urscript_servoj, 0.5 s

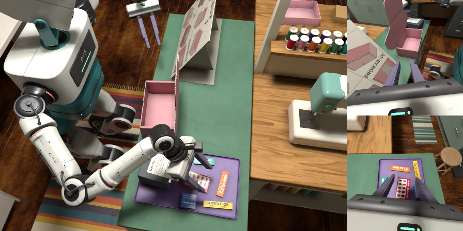R joints 73 45 -52 91 -127 92 43, 637 -316 83, 53 -10 -84, -18 -98 0, 74. L joints 99 93 -75 139 -61 57 -14, 357 178 162, 38 -67 -64, -87 -49 0, 34. Torso joints 211. Base. Camera 608 -613 1016, -11 48 -87, 98 18 -2
servoj([1.2656, 0.7850, -0.9122, 1.5865, -2.2222, 1.5993, 0.7570]) # right
rq_move(108) # right
servoj([1.7240, 1.6153, -1.3141, 2.4179, -1.0686, 0.9894, -0.2409]) # left
rq_move(188) # left
set_torso([0.211])
set_base([0.000, 0.000, 0.0000])

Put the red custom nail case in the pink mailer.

servoj([1.1591, 0.7846, -0.9477, 1.5574, -2.2839, 1.4676, 0.7692]) # right
set_base([0.000, 0.000, -0.0001])
